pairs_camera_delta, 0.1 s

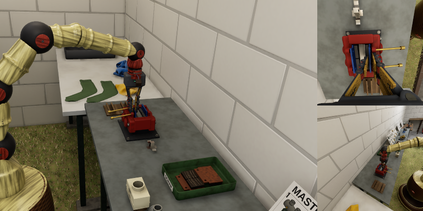R -119 15 1439, -7 90 44, -95 8 -31, 13. Base. Camera 757, 7 -90 -43

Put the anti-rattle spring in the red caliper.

position x=-1 y=+1 z=+0 grip=+3
